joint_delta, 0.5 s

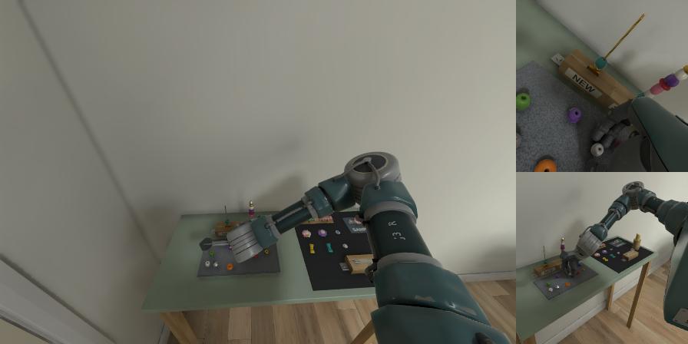R joints 100 42 -125 122 43 -74 114, 495 -130 20, 0 -1 -100, 94 -33 0, 22, tips 15 28 124, 24 65 125, 6 65 125, -10 40 66, -21 39 60. Torso joints 633. Base. Camera 136 -37 576, 79 -32 -53, -38 -93 0

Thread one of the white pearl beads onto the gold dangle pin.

R499500499499498500501478t500508500i500492500m500491500r500500500l501499500 B500500500
